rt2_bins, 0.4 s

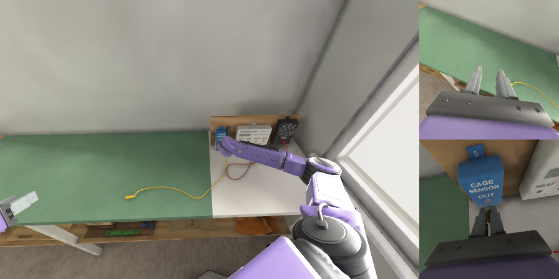R 622 -400 77, 66 -33 -67, -45 -89 0, 12. L 527 317 281, 84 -17 -52, -20 -98 0, 34. Base. Head -29 41. Camera 124 -41 658, 66 -36 -66, -48 -88 0

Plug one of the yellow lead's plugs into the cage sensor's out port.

0 134 125 128 128 128 128 255 128 128 128 128 128 128 164 128 128 128 128 128
